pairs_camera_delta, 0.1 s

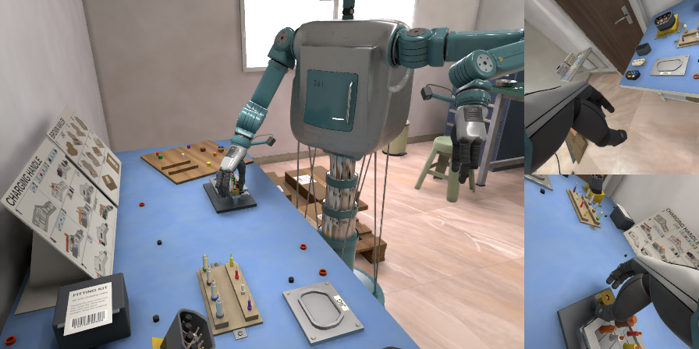R -89 49 1133, 2 92 39, -62 32 -72, 47, tips 15 16 124, 24 77 125, 6 78 126. L 417 -6 775, 2 92 39, 23 -39 89, 26, tips 15 -18 124, 15 -75 125, 7 -43 74. Base. Camera 554, -2 -92 -39

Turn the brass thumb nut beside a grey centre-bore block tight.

R: position x=-2 y=+11 z=-29 rotation rx=-0.1 ry=-0.1 rz=+0.0 grip=-1 thumb thumb_x=+0 thumb_y=+0 thumb_z=+0 index index_x=+0 index_y=+0 index_z=+0 middle middle_x=+0 middle_y=+0 middle_z=+0 | L: position x=+0 y=+0 z=+0 thumb thumb_x=+0 thumb_y=+0 thumb_z=+0 middle middle_x=+0 middle_y=+0 middle_z=+0 | base forward=+0 left=+0 turn_left=+0.0
